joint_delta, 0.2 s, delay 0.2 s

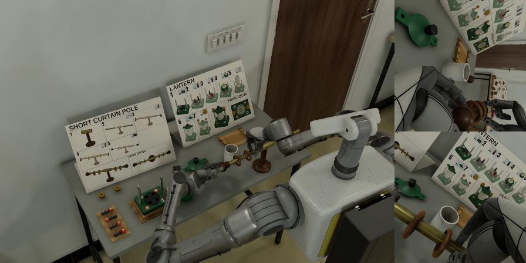R joints 54 37 -69 131 26 -98 86, 536 -39 134, 0 0 -100, 100 10 0, 4, tips 16 36 134, 17 64 135, 7 49 67, -11 46 60. L joints 16 50 -29 107 125 -43 56, 523 122 126, -27 -92 29, -69 39 61, 46, tips 13 -20 134, 25 -81 136, 7 -82 135, -11 -43 71. Torso joints 716. Base. Camera -489 763 1441, 65 -34 -68, -45 -89 1

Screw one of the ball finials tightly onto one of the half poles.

R499501500500500500500496t508533485i507470485m500500501r500500500 L556555410487601483806500t500500500m500501500r500500500 B500500500
